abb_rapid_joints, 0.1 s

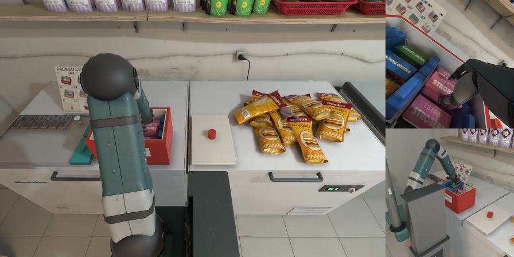R joints 80 32 118 -9 14, 175 -535 180, 16 -3 -99, -3 -100 3, 27, tips 14 17 125, 15 74 125, 6 45 63. Torso joints 755. Base. Head -90 48. Camera -60 94 865, 0 -67 -74, -100 0 0
MoveAbsJ [80.2,31.7,118.0,-9.0,14.2], vmax, fine, tool0;
g_MoveTo 27.2;
Set_thumb [14.3,17.4,124.6];
Set_index [15.1,74.2,125.3];
Set_middle [6.4,44.8,63.0];
Set_torso [755.0];
Set_base [0.0,0.0,0.0];
Set_head [-90.0,48.1];

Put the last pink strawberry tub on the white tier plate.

MoveAbsJ [80.2,34.3,117.8,-11.6,14.3], vmax, fine, tool0;
g_MoveTo 12.1;
Set_thumb [16.6,39.5,120.3];
Set_index [18.2,52.4,120.2];
Set_middle [6.4,44.9,63.0];
Set_base [-0.1,0.0,0.0];
